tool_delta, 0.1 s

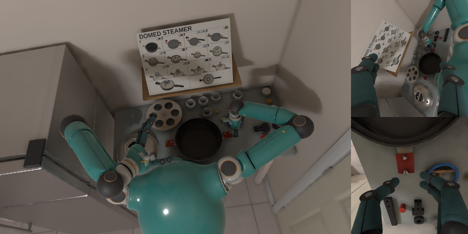R 170 1246 653, 0 100 -1, -10 1 100, 43, tips 0 -30 146, 12 29 147, -12 30 147. L -144 744 369, 48 45 75, 37 68 -64, 126, tips 0 75 145, 12 -74 147, -12 -74 147. Base. Camera 2178, -10 85 52, 99 12 0

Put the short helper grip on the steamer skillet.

R448509507499501499499t500500500i500500500m500500500 L501500500 B500500500
